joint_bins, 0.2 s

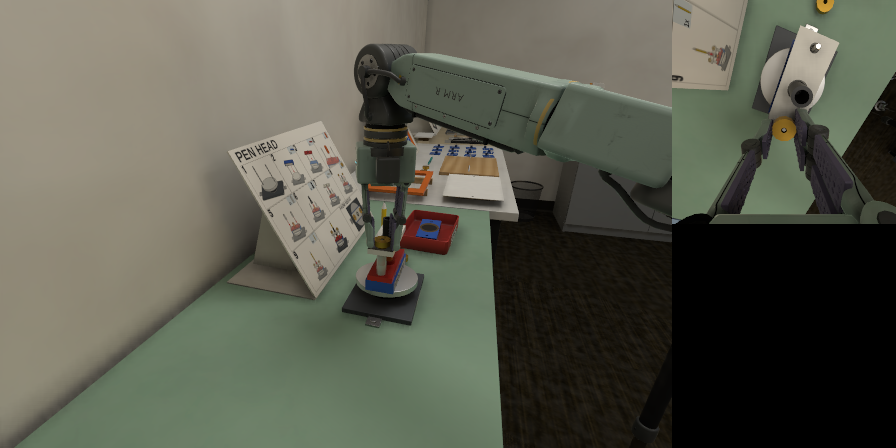R joints -47 105 78 93 74 101 36, 741 -11 939, 0 0 -100, -100 -9 0, 25. Torso joints 591. Camera 761 541 1186, 9 -92 -38, -100 -9 -2

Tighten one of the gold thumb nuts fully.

128 129 128 128 127 128 220 0 127
